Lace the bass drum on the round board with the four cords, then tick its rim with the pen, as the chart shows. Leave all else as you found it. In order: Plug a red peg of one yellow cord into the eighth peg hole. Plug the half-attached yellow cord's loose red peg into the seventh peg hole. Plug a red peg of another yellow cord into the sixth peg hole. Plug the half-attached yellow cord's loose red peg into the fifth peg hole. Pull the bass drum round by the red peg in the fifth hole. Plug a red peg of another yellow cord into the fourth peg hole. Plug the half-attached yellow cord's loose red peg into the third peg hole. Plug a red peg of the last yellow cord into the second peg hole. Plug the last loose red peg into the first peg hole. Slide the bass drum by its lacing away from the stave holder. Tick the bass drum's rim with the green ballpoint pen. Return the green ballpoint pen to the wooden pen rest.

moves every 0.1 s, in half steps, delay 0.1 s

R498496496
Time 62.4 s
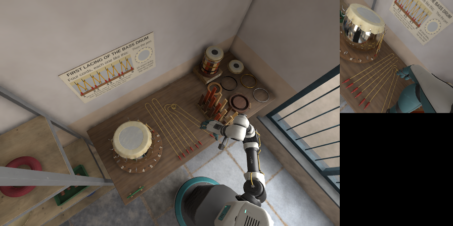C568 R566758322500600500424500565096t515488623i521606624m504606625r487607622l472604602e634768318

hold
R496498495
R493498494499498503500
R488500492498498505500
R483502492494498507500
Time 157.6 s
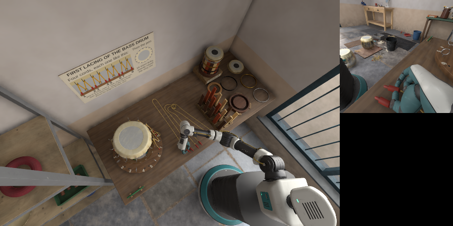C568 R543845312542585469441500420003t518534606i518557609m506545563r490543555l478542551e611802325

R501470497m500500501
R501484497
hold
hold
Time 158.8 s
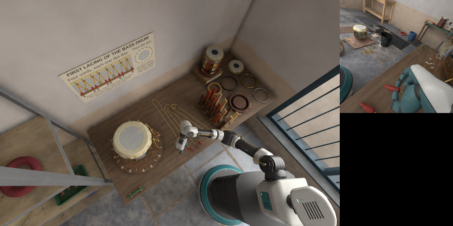C568 R533836312519597486443500418003t518533606i518557609m506545564r490543556l478542551e612802326

R461470495523498534500
R463470494523498534500
R465470495523498534500
R465470495521498534500
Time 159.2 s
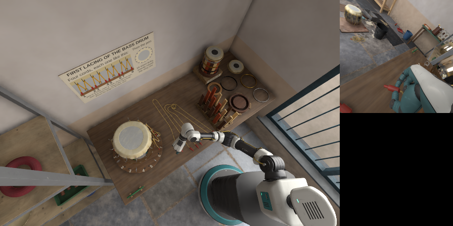C568 R524830312496600502444500417003t518533606i518557609m506545564r490543556l478542551e613804324

R467470495521498534500
R467470495523498534500
R467470495523498534500
R469470494521498534500
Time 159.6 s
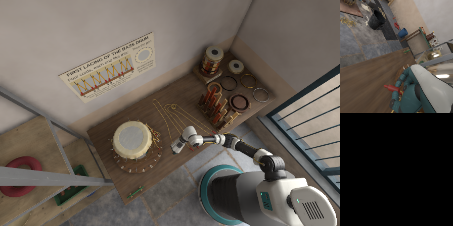C568 R516825311472595517445499416003t518533606i518557609m506545564r490543556l478542551e613807321

R472468495521498534500
R472466495521500534500
R472466497523500534500
R473466494523500534500
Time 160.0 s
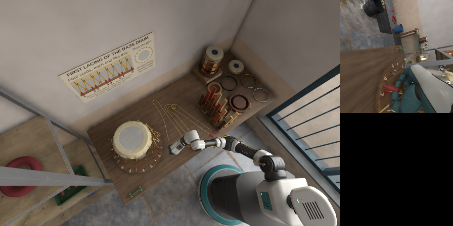C568 R509818311451582530446499416003t518533606i518557609m506545564r490543556l478542551e614811316

R473462494523498534500
R475458493521500534500t500504498
R476456495521500534500
R482462495518500527500
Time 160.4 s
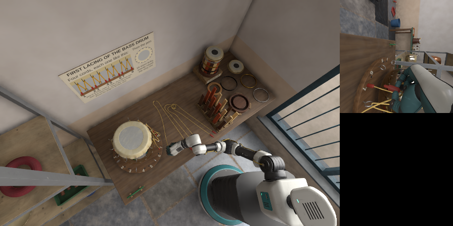C568 R502810311434562541447499415003t518533606i518557609m506545564r490543556l478542551e615815311

R487470495513500520500m500500499
R494480496507500512500t500504498
hold
R502496499m500500501
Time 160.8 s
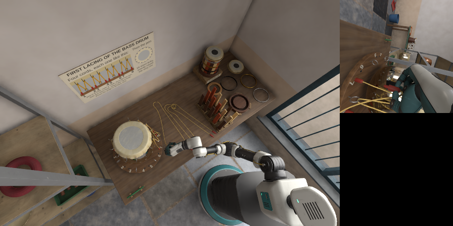C568 R500806311428553545447499415003t517533607i518557609m506545563r490543556l478542551e615816308

hold
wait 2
R501512497
R504530498
R504556498
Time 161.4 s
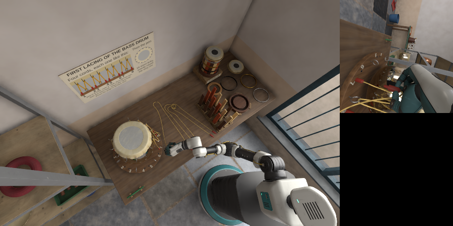C568 R500809311428553545447499415003t517533607i518557609m506545564r490543556l478542551e616817308

R504572500499500503500
R506582499
R506582498
R497572497
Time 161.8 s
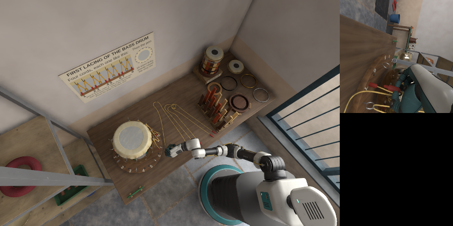C568 R501825311428553544447498415003t517533607i518557609m506545564r490543556l478542551e622821305

R487558495
R472538490
R460520487
R451506487t500504498
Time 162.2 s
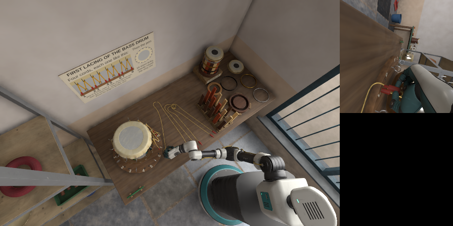C568 R495835310428553544447498415003t517533607i518557609m506545564r490543556l478542551e619822299

R452504486m500500499
R458502488
R467502490
R477500492
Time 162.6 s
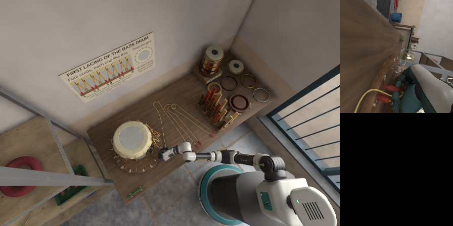C568 R486836307428553544447498415003t517533607i518557609m506545563r490543556l478542551e610819294

R487498495m500500501
hold
R499496498
hold
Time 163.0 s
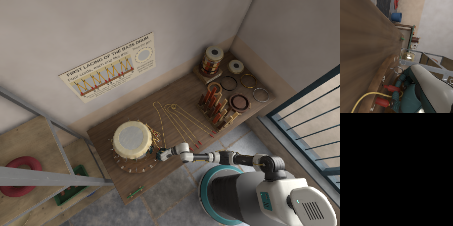C568 R484837307428553544447498415003t517533607i518557609m506545564r490543556l478542551e608819293

hold
R502498499498502501500
R504500498
R504502498
R504502498
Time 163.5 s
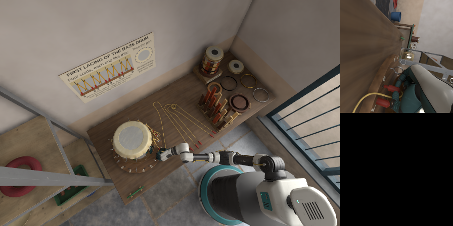C568 R484837307428553544446497416003t517533607i518557609m506545564r490543556l478542551e608819292

R502504499
R502504499
R501502497
R501502497
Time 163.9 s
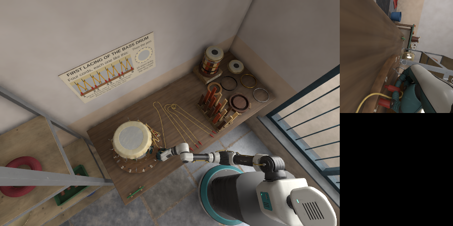C568 R484839307428553544446497416003t517533607i518557609m506545564r490543556l478542551e608819292

hold
hold
Ri502492496
Rt501506497i502491495m500500499
Ri502490494
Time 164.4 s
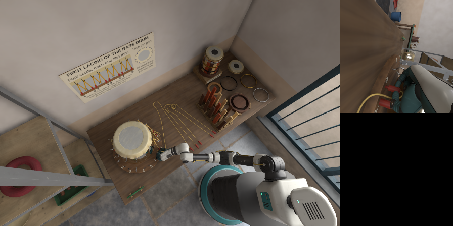C568 R484839307428553545446497416003t517534606i519557609m506545564r490543556l478542551e608819292

Rt501510495i502487492
Rt502517490i504481487m500499501r500499501l501499501
R504498498t503522485i505477482
R504502498r499500500
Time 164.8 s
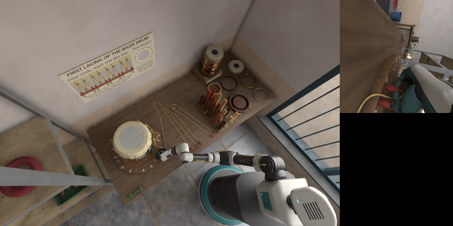C568 R484839307428553544446497416002t517534606i519556609m506545563r490542556l478541552e608819292

R502506499t504523485i506476482m500501499l500501499
R502510499
R502512499
R504512498
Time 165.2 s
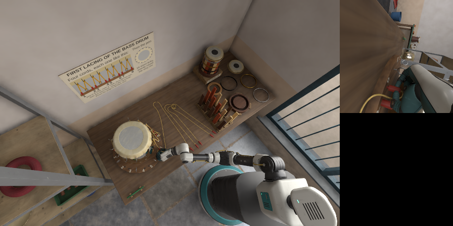C568 R484840307428553545446497416002t516534606i518556609m506545563r490543556l478542551e608819292

R504516498
R504520498
R504522498
R504522498
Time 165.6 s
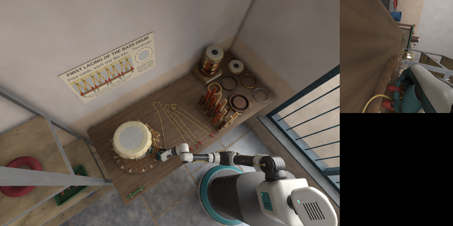C568 R484842307427552545446497416002t516535606i518556609m506545563r490543556l478542551e608819292

R504524498
R504528498
R504530498
R503530497
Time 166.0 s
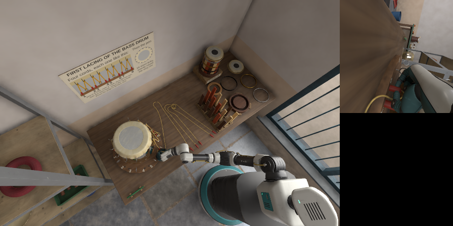C568 R484842307427552545446497416001t515535606i518557609m506545563r490543556l478542551e608819292

hold
hold
R501526497t505517490i505481487
R502522499t502506497i502493496
R502516499499500498500t500499500i500501500
